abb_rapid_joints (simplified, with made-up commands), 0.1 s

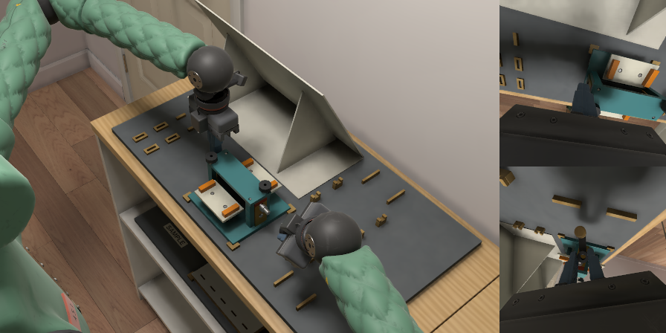R joints 93 59 -90 135 -83 48 -41, 569 -75 92, 12 67 -73, -88 -27 -39, 19. L joints 100 54 -89 130 100 -93 80, 572 182 109, 0 0 -100, 5 -100 0, 0. Torso joints 495. Camera 109 -620 1033, 39 56 -73, 82 -57 -1
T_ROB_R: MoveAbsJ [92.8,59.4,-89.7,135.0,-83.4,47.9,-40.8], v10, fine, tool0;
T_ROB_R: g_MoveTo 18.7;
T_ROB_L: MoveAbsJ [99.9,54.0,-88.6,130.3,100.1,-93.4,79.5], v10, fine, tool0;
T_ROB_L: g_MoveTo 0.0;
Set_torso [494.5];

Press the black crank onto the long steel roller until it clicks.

T_ROB_R: MoveAbsJ [89.8,59.8,-88.3,133.4,-74.8,40.2,-40.5], v150, fine, tool0;
T_ROB_R: g_MoveTo 0.1;
T_ROB_L: MoveAbsJ [100.7,54.0,-88.9,130.2,100.6,-93.3,79.4], v40, fine, tool0;
Set_torso [489.1];
